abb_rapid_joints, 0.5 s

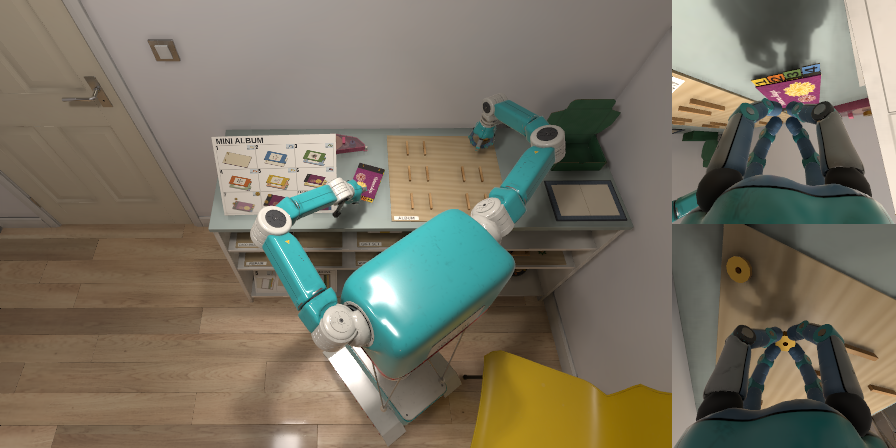R joints 52 97 -70 74 106 -72 -131, 382 -671 45, -1 -1 -100, -49 87 0, 14, tips 0 -12 121, 14 0 121, 0 16 121, -14 0 121. L joints 101 23 -98 91 -101 30 163, 468 -125 78, 24 -58 -78, 51 76 -41, 12, tips 0 13 123, 12 0 123, 0 -12 123, -12 0 123. Torso joints 377. Base. Camera -200 444 1327, 42 -29 -86, -59 -81 -1
T_ROB_R: MoveAbsJ [51.6,96.7,-69.8,73.6,106.4,-71.6,-131.4], vmax, fine, tool0;
T_ROB_R: g_MoveTo 14.1;
T_ROB_R: Set_thumb [0.0,-11.6,121.4];
T_ROB_R: Set_index [13.9,0.0,120.7];
T_ROB_R: Set_middle [0.0,16.0,121.5];
T_ROB_R: Set_ring [-13.8,0.0,121.3];
T_ROB_L: MoveAbsJ [101.4,23.1,-97.5,90.9,-101.0,30.1,162.5], vmax, fine, tool0;
T_ROB_L: g_MoveTo 11.8;
T_ROB_L: Set_thumb [0.0,12.9,123.0];
T_ROB_L: Set_index [12.4,0.0,123.1];
T_ROB_L: Set_middle [0.0,-12.3,122.9];
T_ROB_L: Set_ring [-12.3,0.0,122.8];
Set_torso [376.7];
Set_base [0.0,0.0,0.0];

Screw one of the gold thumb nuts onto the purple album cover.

T_ROB_R: MoveAbsJ [52.2,97.3,-69.3,73.8,106.4,-72.9,-131.3], vmax, fine, tool0;
T_ROB_R: g_MoveTo 0.0;
T_ROB_R: Set_thumb [0.0,7.2,109.2];
T_ROB_R: Set_index [-9.3,0.0,105.1];
T_ROB_R: Set_middle [0.0,-11.5,103.4];
T_ROB_R: Set_ring [10.8,0.0,103.6];
T_ROB_L: g_MoveTo 12.0;
T_ROB_L: Set_thumb [0.0,12.6,123.0];
T_ROB_L: Set_index [12.7,0.0,123.2];
T_ROB_L: Set_middle [0.0,-12.6,123.1];
T_ROB_L: Set_ring [-12.4,0.0,123.1];
Set_base [-0.1,0.0,0.0];
